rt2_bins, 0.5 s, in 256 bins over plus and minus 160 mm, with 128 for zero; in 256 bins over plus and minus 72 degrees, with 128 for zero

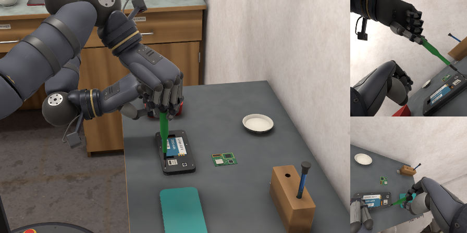R 436 -166 1026, 2 -6 -100, 93 -37 4, 2, tips 17 35 124, 17 59 125, 6 45 63, -10 43 56, -22 42 50. L 429 -49 962, 84 25 -49, -51 3 -86, 0, tips 21 -44 80, 18 -48 125, 6 -43 74, -10 -40 67, -22 -39 60. Base. Camera 509 -868 1489, -6 83 -56, 100 7 -1

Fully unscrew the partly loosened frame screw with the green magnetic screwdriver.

0 127 129 125 128 128 128 255 128 128 128 128 128 128 128 128 128 128 128 128 128 128 128 128 128 128 128 128 128 255 128 128 128 128 128 128 128 128 128 128 128 128 128 128 128 128 128 128
